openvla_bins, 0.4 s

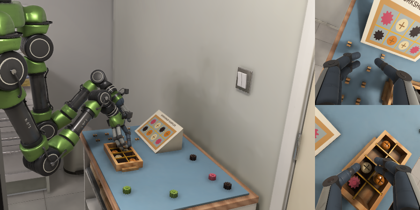R -136 173 1444, 37 93 -5, -35 8 -93, 32, tips 0 -26 145, 12 23 146, -12 24 147. L -157 66 1641, 37 82 42, 60 13 -79, 32, tips 0 25 145, 12 -24 146, -12 -24 147. Base. Camera 683, 5 -95 -31

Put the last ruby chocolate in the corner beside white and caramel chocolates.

176 131 105 131 105 123 74 128 129 129 128 128 128 128 128 128 128 128 128 128 128 128 64 128 128 128 128 128 128 128 128 128 128 128 128
